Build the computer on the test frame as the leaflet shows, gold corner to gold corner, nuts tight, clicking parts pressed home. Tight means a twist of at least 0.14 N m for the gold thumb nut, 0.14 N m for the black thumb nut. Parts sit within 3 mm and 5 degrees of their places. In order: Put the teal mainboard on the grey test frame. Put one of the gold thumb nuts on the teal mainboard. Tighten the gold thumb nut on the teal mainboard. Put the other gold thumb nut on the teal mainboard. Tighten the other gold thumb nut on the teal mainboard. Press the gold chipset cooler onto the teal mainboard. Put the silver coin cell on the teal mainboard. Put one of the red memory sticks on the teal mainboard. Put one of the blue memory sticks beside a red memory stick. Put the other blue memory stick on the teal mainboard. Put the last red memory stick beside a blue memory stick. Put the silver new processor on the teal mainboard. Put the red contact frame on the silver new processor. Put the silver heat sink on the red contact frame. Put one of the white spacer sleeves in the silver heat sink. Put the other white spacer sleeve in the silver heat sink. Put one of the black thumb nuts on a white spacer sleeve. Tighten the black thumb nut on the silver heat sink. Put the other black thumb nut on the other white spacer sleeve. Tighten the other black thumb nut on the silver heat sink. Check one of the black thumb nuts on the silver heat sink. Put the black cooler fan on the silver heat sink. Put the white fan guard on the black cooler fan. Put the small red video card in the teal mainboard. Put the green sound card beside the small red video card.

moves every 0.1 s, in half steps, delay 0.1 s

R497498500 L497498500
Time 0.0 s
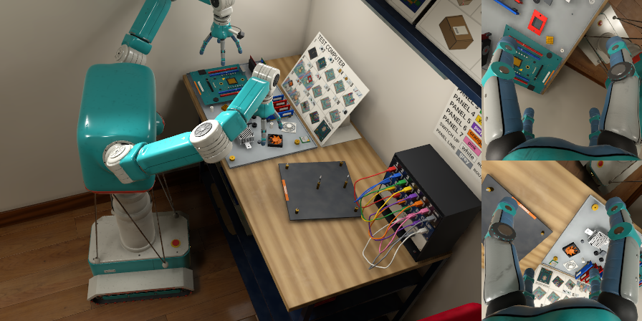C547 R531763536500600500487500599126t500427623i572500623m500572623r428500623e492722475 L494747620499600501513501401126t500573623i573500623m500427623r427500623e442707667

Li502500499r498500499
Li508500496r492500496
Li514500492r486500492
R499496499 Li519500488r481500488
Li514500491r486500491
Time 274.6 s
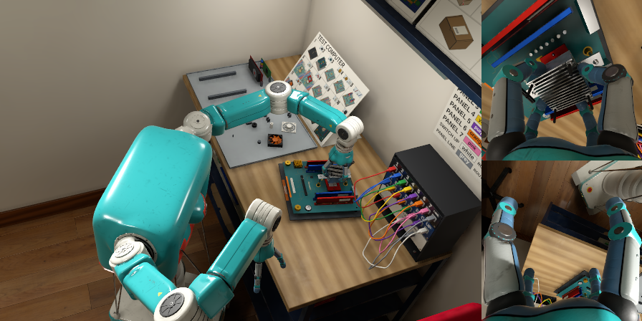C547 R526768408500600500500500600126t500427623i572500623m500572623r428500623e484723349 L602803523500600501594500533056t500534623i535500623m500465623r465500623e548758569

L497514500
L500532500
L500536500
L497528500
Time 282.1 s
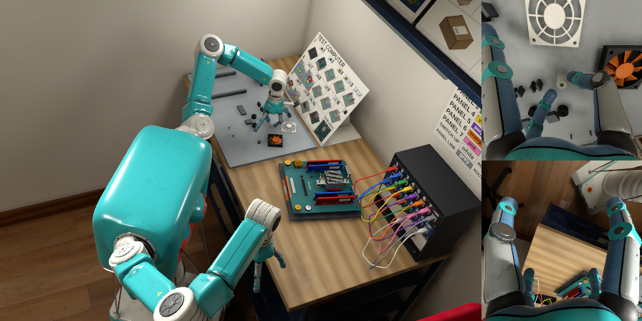C547 R526768408500600500500500600126t500427623i572500623m500572623r428500623e484723349 L550820603499600500568501426024t500518623i590500614m500481623r404500608e484738608

Li503500497
Lt500496500i503500497m500504500
hold
Lt500496500m500504500
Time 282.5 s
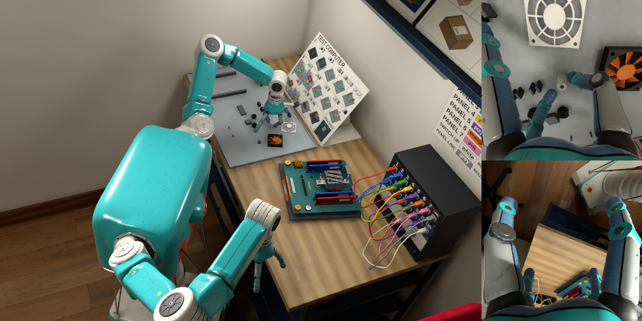C547 R526768408500600500500500600126t500427623i572500623m500572623r428500623e484723349 L550820603499600500568501426020t500516623i593500612m500483623r404500608e484738608

Lt500496500m500505500
Lt500496500
Lt500496500m500505500
Lt500495500m500505500
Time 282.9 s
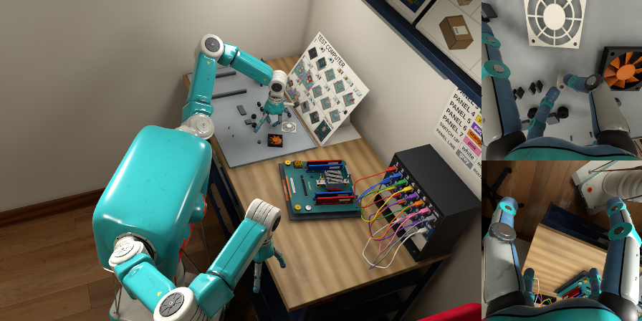C547 R526768408500600500500500600126t500427623i572500623m500572623r428500623e484723349 L550820603499600500568501426011t500512623i593500612m500487623r404500608e484738608

Lt500498498m500505497r501500501
Lt500494496i501500499m500511494r504500503
Lt500490493i498500501m500516489r505500504
Lt500489494i496500503m500515491r505500504
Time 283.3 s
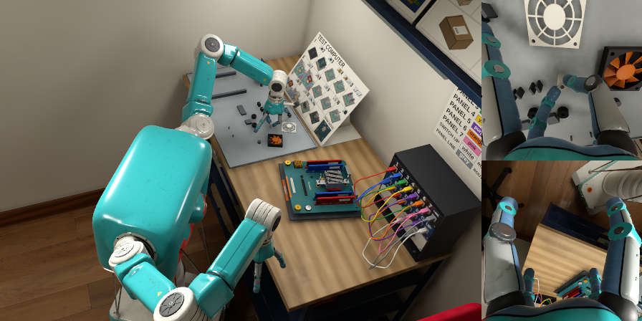C547 R526768408500600500500500600126t500427623i572500623m500572623r428500623e484723349 L550820603499600500568501426008t500511623i592500612m500489623r406500610e484738608

Lt500491495i496500503m500512493r505500504
Lt500494497i497500502m500506497r505500504
Lt500495498i499500500m500505498r506500504
Li502500499r506500504
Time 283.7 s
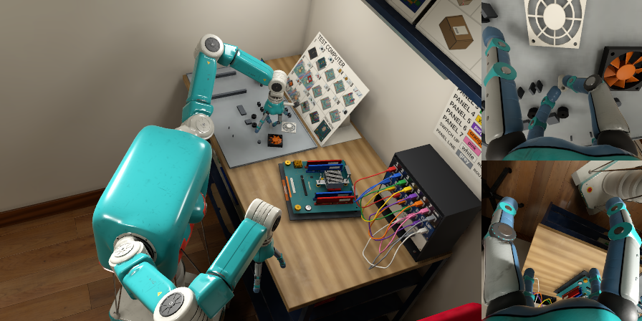C547 R526768408500600500500500600126t500427623i572500623m500572623r428500623e484723349 L550820603499600500568501426008t500510622i584500618m500489622r412500615e484738608

L499486499r505500503
L499464499t500496498r505500503
L503444494
L511434486
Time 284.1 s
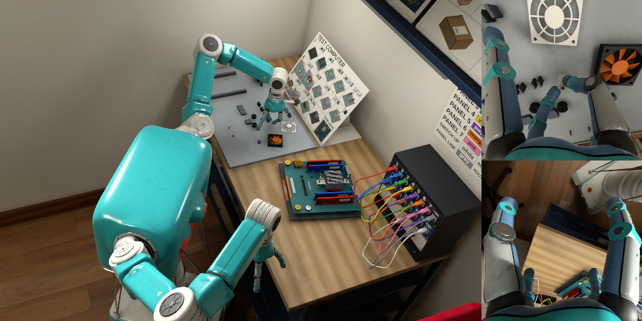C547 R526768408500600500500500600126t500427623i572500623m500572623r428500623e484723349 L550815603499600500568501426008t500510623i585500617m500489623r418500619e483738608

L529442464500502500500
L551460437
L565474420500504500500
L570480415500504500500
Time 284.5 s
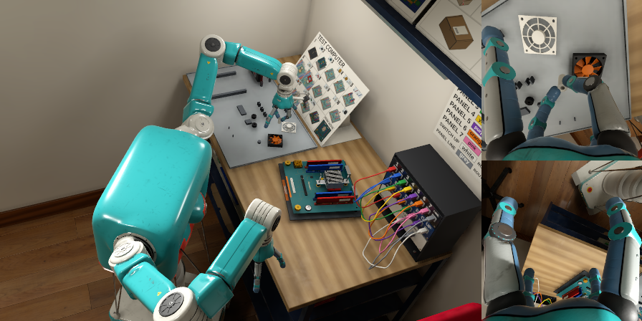C547 R526768408500600500500500600126t500427623i572500623m500572623r428500623e484723349 L558805593499600501567501425008t500510623i586500617m500489623r419500619e487739608

L570482412500504500500
L570484412500504500500
L569482413499504499500
L569482413499504499500e590526460
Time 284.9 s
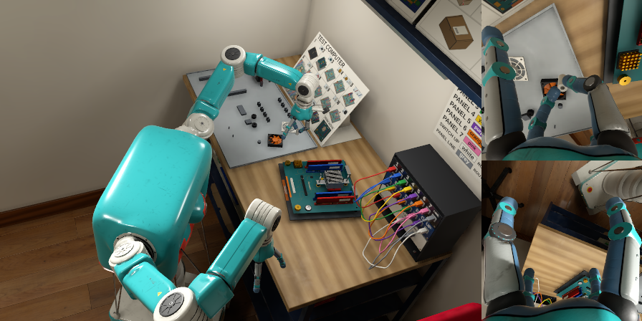C547 R526768408500600500500500600126t500427623i572500623m500572623r428500623e484723349 L574801573499600501564501423008t500510623i586500617m500489623r419500619e507747606

L569482413500504500500
L569482413500504500500
L569484413500504500500
L569482413501504499500
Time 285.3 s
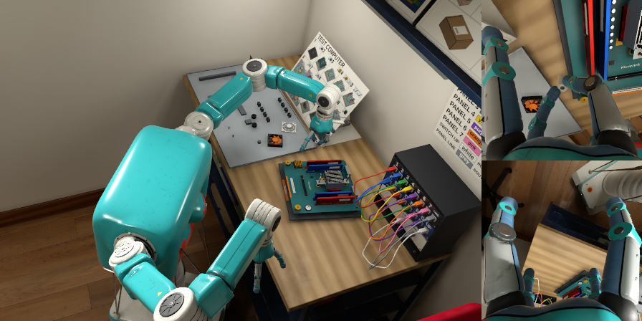C547 R526768408500600500500500600126t500427623i572500623m500572623r428500623e484723349 L590798554499600500562501421008t500510623i586500617m500489623r419500619e528753594

L567482415501504499500
L567482415500504500500t500495497m500508496
L566484416500504500500t500496498m500507497
L563488419500504497500t500495497m500509496r501500500
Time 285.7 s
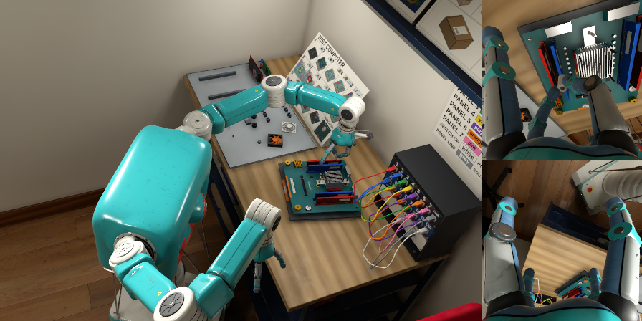C547 R526768408500600500500500600126t500427623i572500623m500572623r428500623e484723349 L606794535499600501559502419008t500510622i586500617m500489623r419500619e545755575

L549502439500504497500t500494497m500510495r502500501
L527524467t500492496i499500500m500512494r503500502
L511528489t500493497m500510495r504500502
Lt500496498m500506497r502500501
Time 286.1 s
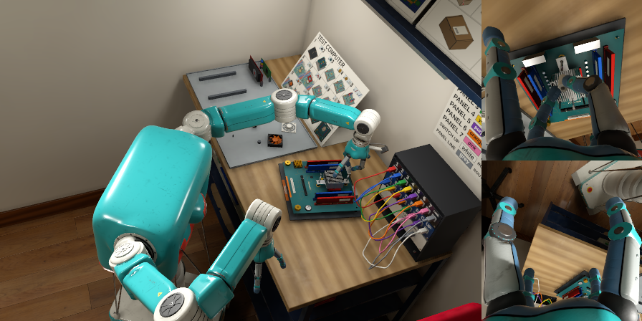C547 R526768408500600500500500600126t500427623i572500623m500572623r428500623e484722349 L615797524499600501557501418007t500510622i584500618m500489623r421500621e552756557

Li503500498r499500499
L497496500i505500496
Lr497500498
L499502501
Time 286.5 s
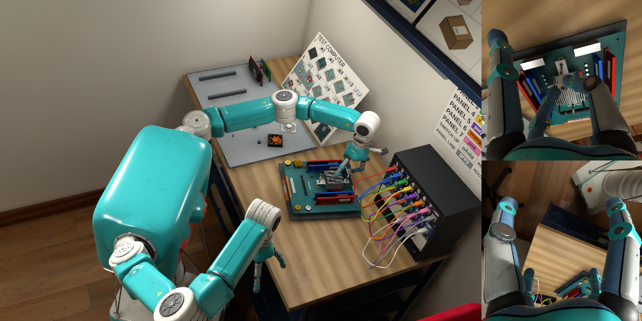C547 R526768408500600500500500600126t500427623i572500623m500572623r428500623e484723349 L616798524500600501557501418008t500511623i583500619m500489623r422500620e553757556

L499510504500500497500
L499516504
L499516504
L499510501
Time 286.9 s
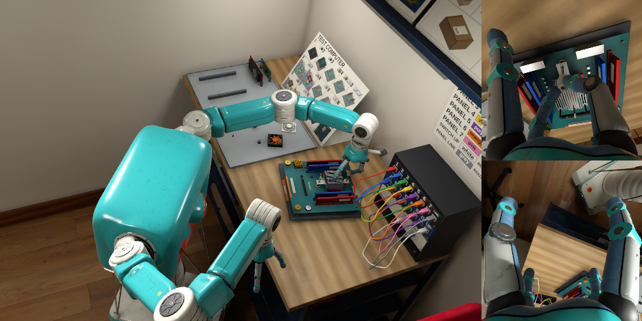C547 R526768408500600500500500600126t500427623i572500623m500572623r428500623e484723349 L616801524501600501557500418008t500511623i583500619m500489623r420500619e552758558

hold
L497498500
hold
hold
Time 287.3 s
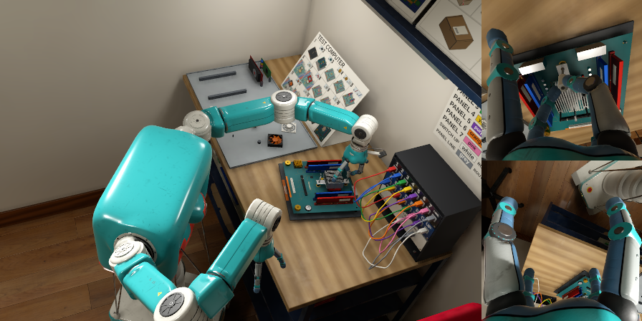C547 R526768408500600500500500600126t500427623i572500623m500572623r428500623e484723349 L616802524501600501557500418008t500511623i583500619m500489623r420500619e552759558

hold
hold
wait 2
L499514501500500503500
L499530501499500504500
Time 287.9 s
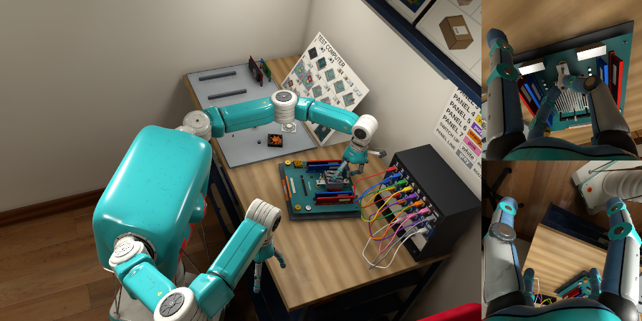C547 R526768408500600500500500600126t500427623i572500623m500572623r428500623e484723349 L616802524501600501557500418008t500511623i583500619m500489623r420500619e552759558

L499532501497500506500
L497524500
L497512500
hold
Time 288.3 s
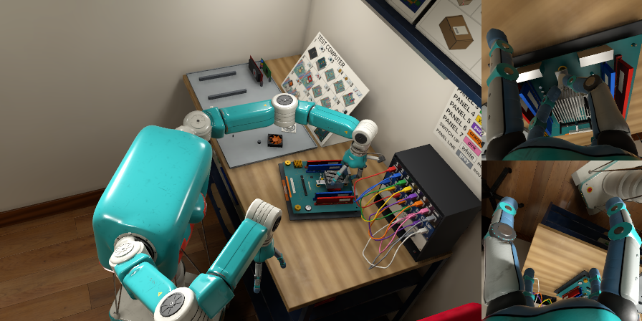C547 R526768408500600500500500600126t500427623i572500623m500572623r428500623e484723349 L616809524497600500557501418008t500511623i583500619m500489623r420500619e553762558

Lt500494497i505500497
Lt500493496i504500497m500508496r501500501
Lt500494497i502500499m500507497
Lt500498499i499500500m500502499
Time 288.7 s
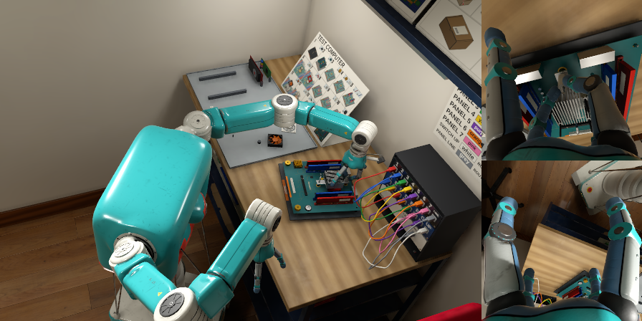C547 R526768408500600500500500600126t500427623i572500623m500572623r428500623e484723349 L616809524498600500557501418008t500511623i584500618m500489622r420500620e553763558

Lt500501500i499500501m500499500r500500499
Lt500503500m500498500
Lt500503500m500497500r499500499
Li499500501
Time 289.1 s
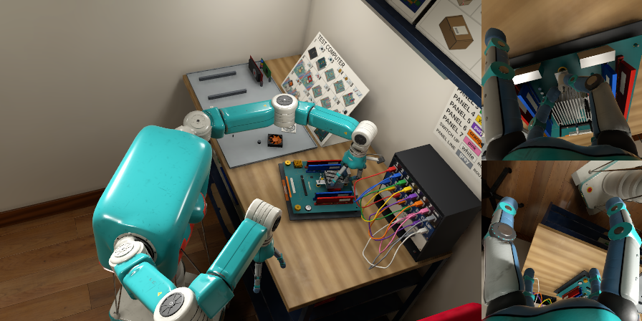C547 R526768408500600500500500600126t500427623i572500623m500572623r428500623e484723349 L616809524497600500557501418012t500513623i583500619m500488623r421500619e553763558

Li502500499m500498500r496500499
Lt500501500i507500495m500498500r493500496
Li508500494r491500494
Li505500496r490500493
Li508500494r491500493
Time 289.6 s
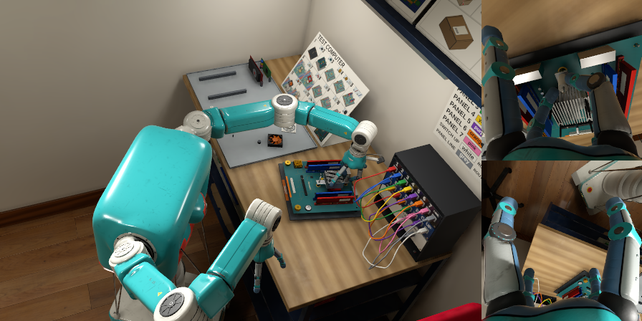C547 R526768408500600500500500600126t500427623i572500623m500572623r428500623e484723349 L616809524498600500557501418016t500515623i587500616m500485623r414500616e553763558

Li508500494r493500495
hold
L497492500i503500497
L497474500i503500498
